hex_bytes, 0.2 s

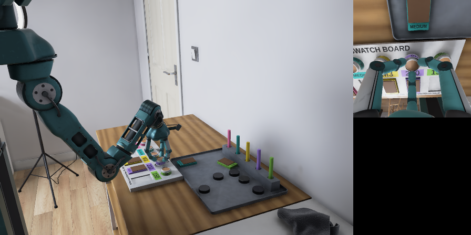R -101 565 1146, 1 100 0, -20 0 -98, 30, tips 0 -24 151, 20 12 151, -20 12 151. Base. Camera 618, -2 32 95, 100 6 0

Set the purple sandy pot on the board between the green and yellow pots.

7E781082C7F27FF7EFE4E800800800800800800800800800800800800
